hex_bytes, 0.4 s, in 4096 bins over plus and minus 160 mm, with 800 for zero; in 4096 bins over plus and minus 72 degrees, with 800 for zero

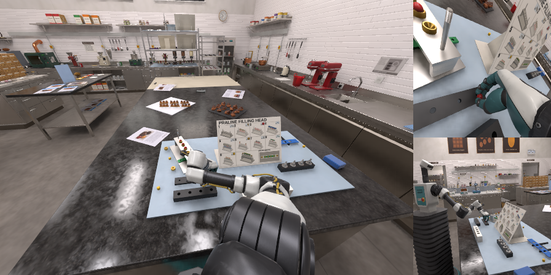R 1 613 523, -2 100 -3, 59 3 80, 7, tips 15 34 124, 24 55 125, 7 58 126, -10 40 59, -21 40 53. Base. Head -58 34. Camera 666, 0 57 82, 100 0 0

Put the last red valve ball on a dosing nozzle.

A0278F4EC831829748FFF80080080080080080080080080080180B7F47FD8067F1800800800800800
